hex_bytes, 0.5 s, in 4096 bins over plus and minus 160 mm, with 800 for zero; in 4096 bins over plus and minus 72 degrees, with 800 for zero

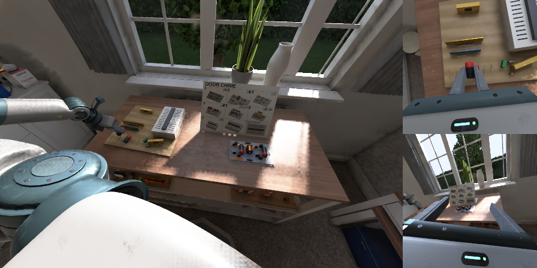R 500 337 -98, -17 7 98, 91 38 13, 128. L -459 566 505, 7 92 39, 98 0 -18, 24. Base. Head 30 50. Camera 652, 0 76 65, 100 0 0

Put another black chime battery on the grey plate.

8008057FF80080080000087EDE77AA800800800FFF800800800800800
